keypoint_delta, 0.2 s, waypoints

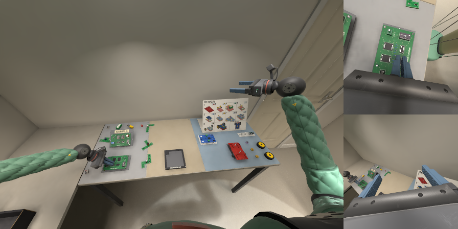R 362 309 575, -66 34 67, 72 1 70, 110. L -421 792 367, 53 85 5, 10 0 -100, 5. Base. Camera 841, 0 67 74, 100 0 0

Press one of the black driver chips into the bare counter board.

R500500500500500500500500500 L502503500499501504500501495 B500500500
